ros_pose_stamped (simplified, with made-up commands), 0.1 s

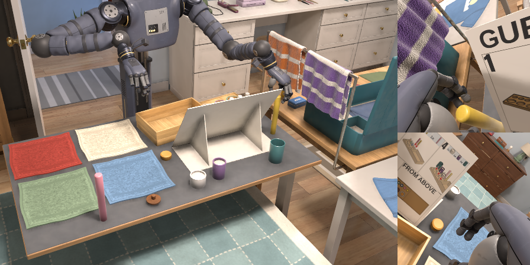R 441 -277 232, 14 0 -99, 99 -2 14, 36, tips 15 21 124, 24 72 126, 7 73 126, -10 40 66, -22 39 59. L 724 225 178, 0 0 -100, -92 -39 0, 36, tips 15 -21 124, 24 -73 125, 6 -72 125, -10 -40 66, -21 -39 59. Base. Camera 1792 -1029 1004, -67 52 -53, 60 80 3
right_pose: {position: {x: 0.4409, y: -0.2769, z: 0.2317}, orientation: {x: 0.711, y: 0.699, z: 0.050, w: 0.048}}
right_gripper: {position: 0.0358}
right_thumb: {thumb_x: 0.0150, thumb_y: 0.0215, thumb_z: 0.1245}
right_index: {index_x: 0.0238, index_y: 0.0719, index_z: 0.1256}
right_middle: {middle_x: 0.0066, middle_y: 0.0726, middle_z: 0.1258}
right_ring: {ring_x: -0.0098, ring_y: 0.0402, ring_z: 0.0658}
right_little: {little_x: -0.0217, little_y: 0.0391, little_z: 0.0592}
left_pose: {position: {x: 0.7243, y: 0.2249, z: 0.1776}, orientation: {x: -0.833, y: 0.553, z: 0.000, w: 0.000}}
left_gripper: {position: 0.0363}
left_thumb: {thumb_x: 0.0154, thumb_y: -0.0211, thumb_z: 0.1244}
left_index: {index_x: 0.0238, index_y: -0.0728, index_z: 0.1250}
left_middle: {middle_x: 0.0061, middle_y: -0.0721, middle_z: 0.1254}
left_ring: {ring_x: -0.0102, ring_y: -0.0398, ring_z: 0.0658}
left_little: {little_x: -0.0213, little_y: -0.0390, little_z: 0.0594}
base: {forward: 0.0000, left: 0.0000, turn_left: 0.000}

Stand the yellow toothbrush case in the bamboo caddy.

right_pose: {position: {x: 0.4409, y: -0.2768, z: 0.2317}, orientation: {x: 0.711, y: 0.699, z: 0.050, w: 0.048}}
right_thumb: {thumb_x: 0.0148, thumb_y: 0.0211, thumb_z: 0.1245}
right_index: {index_x: 0.0238, index_y: 0.0725, index_z: 0.1256}
right_middle: {middle_x: 0.0066, middle_y: 0.0721, middle_z: 0.1257}
right_ring: {ring_x: -0.0099, ring_y: 0.0402, ring_z: 0.0660}
right_little: {little_x: -0.0216, little_y: 0.0390, little_z: 0.0592}
left_gripper: {position: 0.0292}
left_thumb: {thumb_x: 0.0154, thumb_y: -0.0244, thumb_z: 0.1244}
left_index: {index_x: 0.0238, index_y: -0.0695, index_z: 0.1250}
left_middle: {middle_x: 0.0061, middle_y: -0.0671, middle_z: 0.1254}
left_ring: {ring_x: -0.0104, ring_y: -0.0400, ring_z: 0.0650}
left_little: {little_x: -0.0210, little_y: -0.0390, little_z: 0.0595}
